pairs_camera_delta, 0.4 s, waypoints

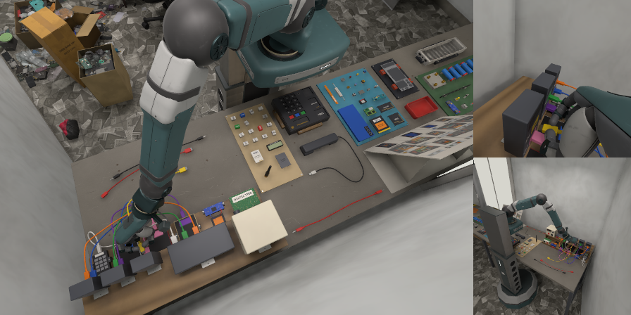R -270 258 691, 12 74 66, -94 30 -17, 1, tips 16 35 107, 19 57 109, 7 45 63. Base. Camera 1690, 3 -38 -93

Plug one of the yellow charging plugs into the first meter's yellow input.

position x=+0 y=+3 z=+0 rotation rx=-3.7 ry=+2.7 rz=+2.0 grip=-1 thumb thumb_x=+3 thumb_y=+23 thumb_z=-15 index index_x=+4 index_y=-21 index_z=-16 middle middle_x=+0 middle_y=+0 middle_z=+1 | base forward=+0 left=+0 turn_left=+0.0
